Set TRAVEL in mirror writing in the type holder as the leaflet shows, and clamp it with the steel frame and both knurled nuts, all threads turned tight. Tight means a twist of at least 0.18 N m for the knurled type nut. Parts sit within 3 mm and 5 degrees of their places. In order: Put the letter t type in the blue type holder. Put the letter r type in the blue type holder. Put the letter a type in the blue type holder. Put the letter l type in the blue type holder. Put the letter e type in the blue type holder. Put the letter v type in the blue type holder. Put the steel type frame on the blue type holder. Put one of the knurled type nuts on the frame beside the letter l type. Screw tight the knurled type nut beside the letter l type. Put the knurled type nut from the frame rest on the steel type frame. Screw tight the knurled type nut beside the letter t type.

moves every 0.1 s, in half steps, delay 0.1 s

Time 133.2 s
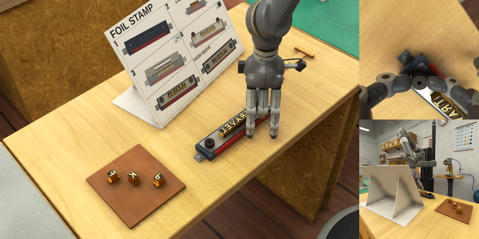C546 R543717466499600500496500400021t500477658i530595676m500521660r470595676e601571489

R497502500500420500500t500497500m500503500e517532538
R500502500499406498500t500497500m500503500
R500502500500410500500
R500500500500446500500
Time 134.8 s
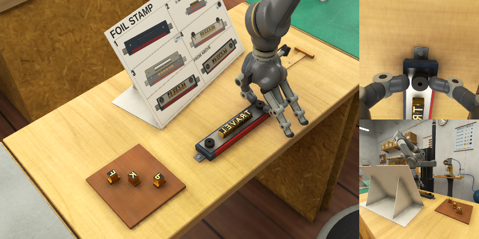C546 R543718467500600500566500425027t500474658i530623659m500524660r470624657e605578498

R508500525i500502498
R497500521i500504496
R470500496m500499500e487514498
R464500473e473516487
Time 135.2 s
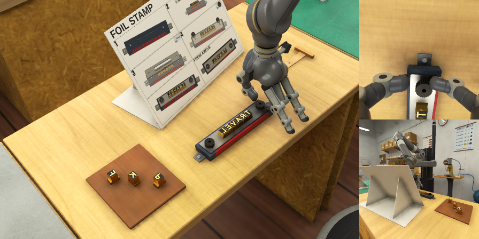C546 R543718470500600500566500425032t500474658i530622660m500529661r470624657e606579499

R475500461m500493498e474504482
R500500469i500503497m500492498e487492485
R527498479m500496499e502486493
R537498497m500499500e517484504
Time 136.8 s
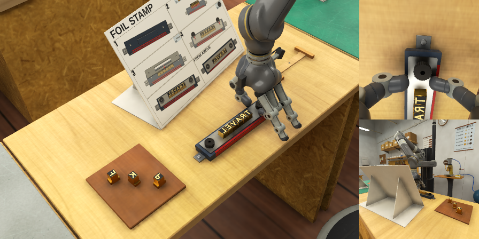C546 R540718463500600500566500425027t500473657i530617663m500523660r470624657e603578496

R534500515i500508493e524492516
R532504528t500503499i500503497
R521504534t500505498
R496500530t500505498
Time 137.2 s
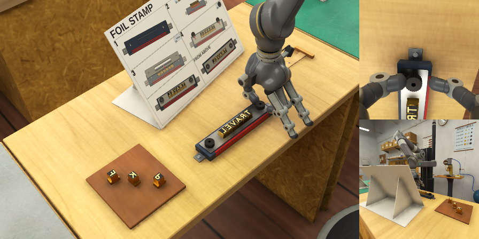C546 R546718467500600500566500425031t500471659i530625657m500525660r470624657e608577499

R472500519t500502499
R463500503
R466500485m500499500
R468500472m500494499
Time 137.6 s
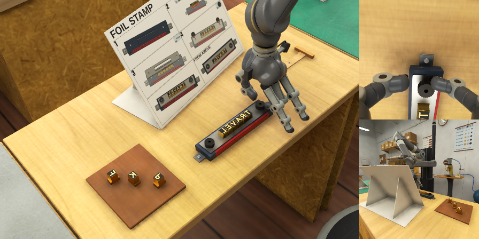C546 R542717470500600499567499425034t500474657i530625657m500531661r470624657e605579499

R480502464m500491498
R505500469m500491497e491496489
R528498481m500496499
R536498499m500500501
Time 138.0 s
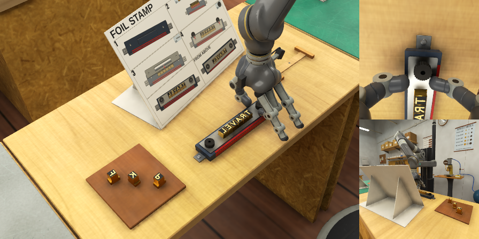C546 R540718463500600500566500425026t500474657i530625657m500523659r470624657e603578496

R536500514m500502501
R533504527t500503499
R521502534t500505499
R498500531t500505499
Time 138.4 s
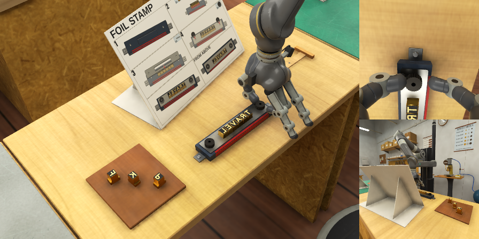C546 R546718467500600500566500425030t500471658i530625657m500524660r470624657e607577499

R473500521
R463502503t500501500
R464500483t500499500e477516491
R467498470t500499500m500495499e475510487
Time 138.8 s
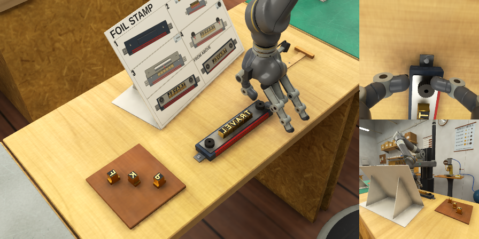C546 R542717470500600499567499425034t500474658i530625657m500531662r470624657e605580499

R480502464m500491498e477500483
R505502469m500491497e488492486
R528498481m500496498
R536498499m500500499
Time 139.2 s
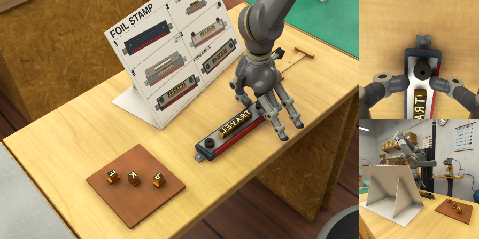C546 R540718463500600500566500425027t500473658i530625657m500523660r470624657e603578496

R537500516m500502501
R532502528t500503499
R519502534t500506498
R505502527t500506498
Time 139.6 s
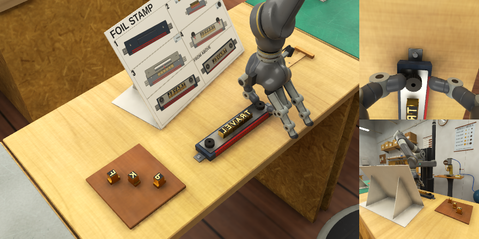C546 R546717467500600500566500425030t500471659i530625657m500524660r470624657e607577499

R499502514t500502499
R498500504
Rt500499500
hold
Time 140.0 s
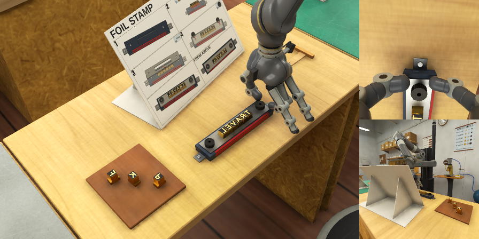C546 R546718470500600500566500425027t500474657i530625657m500525660r470624657e608577499

hold
hold
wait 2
R481500503
R467500505
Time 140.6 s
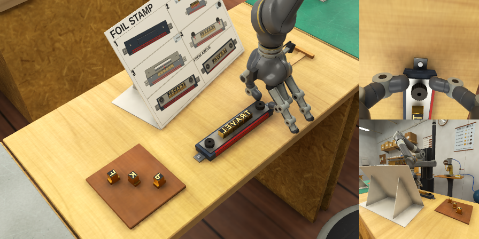C546 R545718470500600500566500425028t500473657i530625657m500525660r470624657e607578499

R464500492e483516496
R464498476m500497499e477514488
R471500467m500492498e474506482
R491502465m500490497e480496483
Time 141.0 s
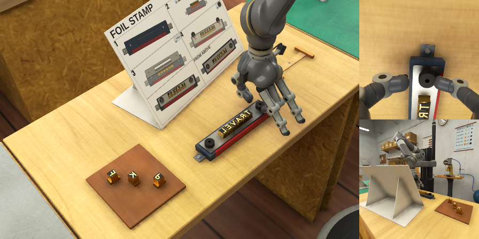C546 R538717466500600500566500425032t500473657i530625657m500529661r470624657e603580497

R518500474m500492498e497486490
R535498489m500498500e510484499
R538500507m500501500e521486509
R535502523e526490515
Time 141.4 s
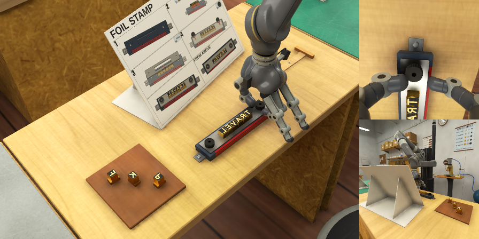C546 R543717463499600500566501425030t500470659i530625657m500523660r470624657e604577496

R526502533t500504499e524500519
R510502533t500506499e517506517
R484500524t500504499e506510510
R466500513t500501500
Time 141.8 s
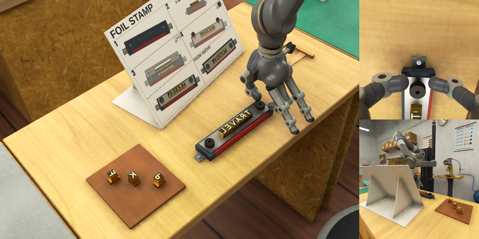C546 R545717470500600500566500425027t500474658i530625657m500524660r470624657e608578500

R464500494
R462500477t500499500m500496500
R471502467m500492499
R491502465m500490498
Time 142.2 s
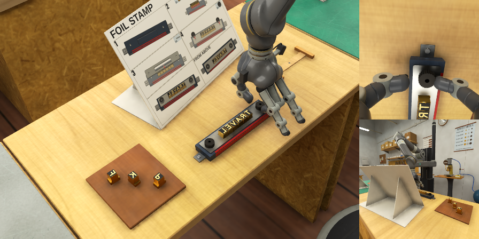C546 R538718466500600500566500425032t500474658i530625657m500528661r470624657e603580497

R518500474m500492498
R534498487m500499499
R538498507
R536502524e527494519
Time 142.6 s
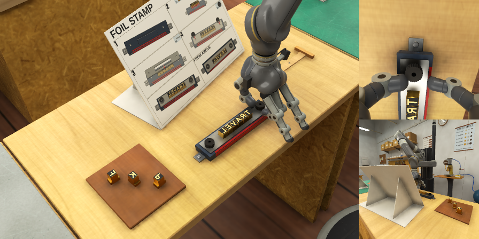C546 R543717463499600500566501425030t500470659i530625657m500523660r470624657e604576496

R526502533t500504499m500502501e525506523
R507502533t500506498
R482500526
R468500512t500501500
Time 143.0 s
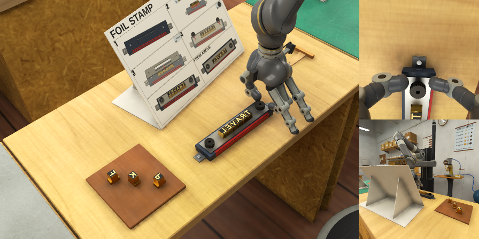C546 R545718470500600500566500425028t500474658i530625657m500525660r470624657e608578500

R465500493
R464500476m500496499
R471500467m500492498
R490502467m500490497
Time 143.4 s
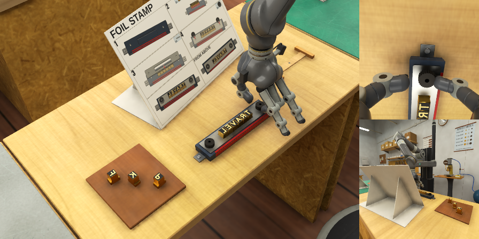C546 R538717466500600500566500425031t500474658i530625657m500528661r470624657e603580497

R518500474m500493498
R536498487m500499500
R538498507e523488512
R535502523m500502501e528496521
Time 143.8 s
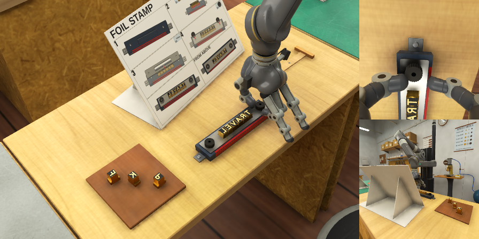C546 R543717463499600500566501425030t500470660i530625657m500523660r470624657e604577496

R526504533t500504498
R509502535t500506497m500501500
R484500524t500504498
R466500513t500501500
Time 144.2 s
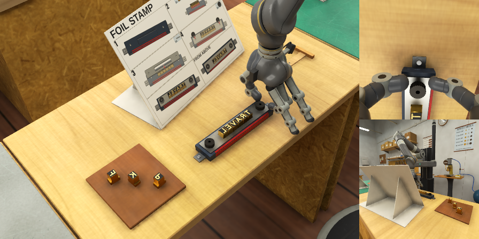C546 R545718470500600500566500425027t500474657i530625657m500524660r470624657e607578499

R464500494
R464498476
R471500467m500492498
R490502467m500490497
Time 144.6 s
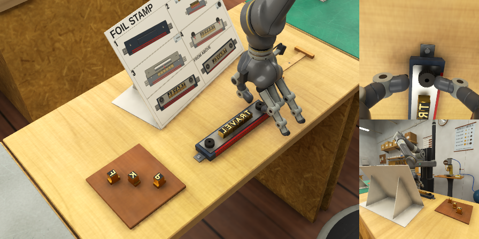C546 R538718466500600500566500425031t500474658i530625657m500528661r470624657e603580497

R519500476
R536498487m500499500e511488501
R536498506e522490513
R535502523
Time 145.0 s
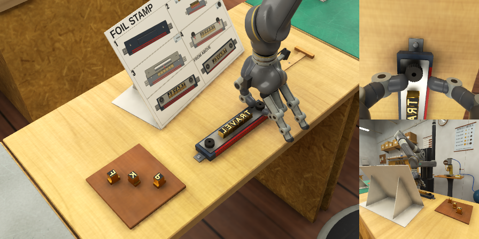C546 R543717463499600500566501425030t500470659i530625657m500523660r470624657e604577496

R526504533t500504498m500501500
R513502534t500505498m500501500
R500500521
R497500508t500501500
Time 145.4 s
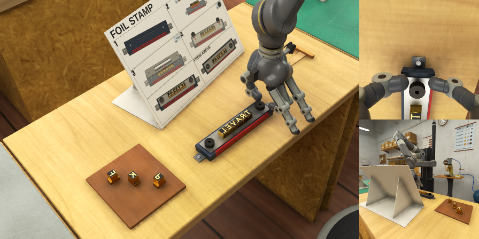C546 R546718470500600500566500425028t500473658i530625657m500524660r470624657e608577499

hold
hold
R484500503
R467500505
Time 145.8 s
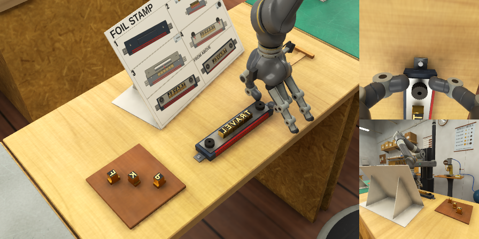C546 R545718470500600500566500425028t500473658i530625657m500524660r470624657e607578499

R464500492
R462500477
R471502467m500492498
R491500465m500490498
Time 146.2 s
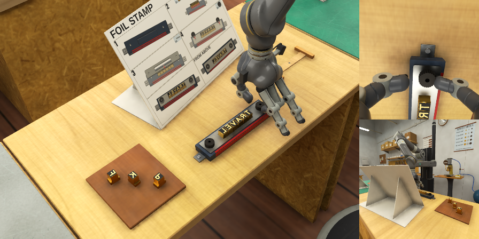C546 R538718466500600500566500425032t500473658i530625657m500528661r470624657e602579497

R518500474m500493498e499492493
R535498489m500499500e513488502
R538500507e522486510
R535502523e526488515
